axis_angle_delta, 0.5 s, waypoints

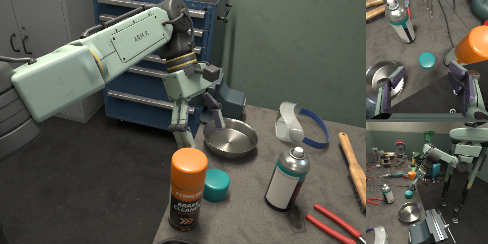R 637 -278 140, 15 -49 -86, -96 -28 0, 96. Camera 340 -662 522, 43 69 -59, 87 -49 7

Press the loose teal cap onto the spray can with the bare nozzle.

position: 1.1 -3.4 -8.2; rotation: 0.29 0.87 -0.39 0.3; gripper: 8.0
